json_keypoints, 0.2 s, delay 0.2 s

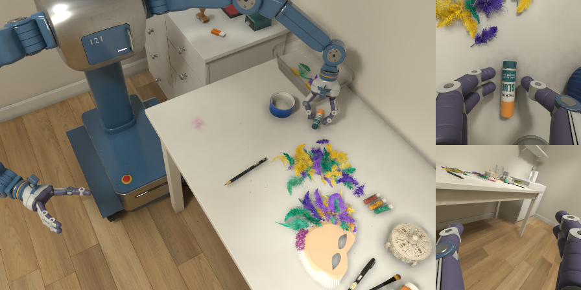R 565 -301 22, 75 65 -6, 64 -71 30, 126, tips 0 -75 146, 12 74 147, -12 74 147. L 642 548 31, 28 -23 -93, -81 -58 -10, 35, tips 0 27 145, 12 -26 147, -12 -26 147. Camera 1190 -192 1022, -50 31 -81, 50 87 2
{"right": {"points": [474.5, -379.6, 29.3, 518.5, -249.3, 0.5, 611.6, -352.9, 44.3], "thumb": [0.0, -74.9, 145.6], "index": [11.5, 73.6, 146.7], "middle": [-11.5, 73.6, 146.7]}, "left": {"points": [608.6, 575.5, 142.5, 620.0, 532.5, 27.7, 664.8, 564.3, 33.5], "thumb": [0.0, 26.5, 145.3], "index": [11.5, -25.9, 146.6], "middle": [-11.5, -25.9, 146.6]}}

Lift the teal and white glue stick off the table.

{"right": {"points": [474.6, -379.7, 28.7, 518.4, -249.4, 0.1, 611.7, -352.9, 44.0]}, "left": {"points": [612.3, 574.4, 127.5, 621.9, 530.6, 12.7, 667.8, 563.0, 18.0], "thumb": [0.0, 27.1, 145.4], "index": [11.5, -26.5, 146.8], "middle": [-11.5, -26.5, 146.8]}}
